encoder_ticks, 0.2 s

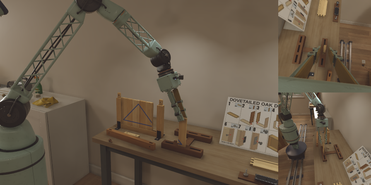R joints 44 33 100 -32 34 71, 576 -670 217, 0 -41 -91, -100 0 0, 36. Torso joints 26. Base. Camera -594 -1089 673, 83 49 -26, 51 -86 0
2551,2422,3190,1683,2433,2854,36,26,0,0,2048

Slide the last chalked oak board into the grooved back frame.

2550,2423,3191,1680,2430,2858,36,26,0,0,2048
